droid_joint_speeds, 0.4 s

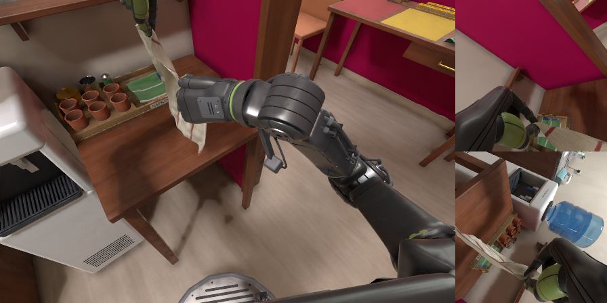R joints 49 19 -40 136 31 -83 -53, 455 -4 269, 95 5 -32, -9 99 -13, 0, tips 12 38 124, 18 49 123, 6 45 63, -10 43 56, -22 41 51. L joints 118 30 -100 90 71 -61 44, 612 89 333, 31 10 -95, -90 36 -26, 0, tips 15 -40 124, 17 -54 125, 6 -45 63, -10 -43 56, -22 -42 51. Torso joints 374. Base. Head -8 52. Camera 97 -10 535, 61 -9 -79, -14 -99 0

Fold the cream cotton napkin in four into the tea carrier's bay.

[0.18, -0.06, 0.22, -0.25, 0.66, -0.09, 0.00, 1.00, 0.000, 0.000, 0.000, 0.000, 0.000, 0.000, 0.000, 0.000, 0.000, 0.000, 0.000, 0.000, 0.000, 0.000, 0.000, -0.14, 0.07, 0.04, -0.25, 0.49, 0.22, -1.03, 1.00, 0.000, 0.000, 0.000, 0.000, 0.000, 0.000, 0.000, 0.000, 0.000, 0.000, 0.000, 0.000, 0.000, 0.000, 0.000, -0.003, 0.000, 0.000, 0.000, 0.00, 0.00]
